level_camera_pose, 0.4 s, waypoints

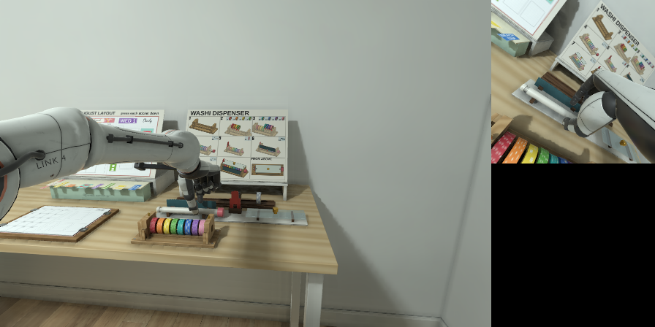R -157 335 782, 4 97 23, 10 -24 97, 22, tips 22 36 176, 22 96 178, 9 62 105, -14 57 93, -30 56 85. Base. Camera 1169, 0 25 97, 100 1 0
R461584445504597523510476597022t500500500i500500500m500500500r500500500l500500500 B500500500

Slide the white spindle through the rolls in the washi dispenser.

R461589445504597523510477597015t500503500i500496499m500501499
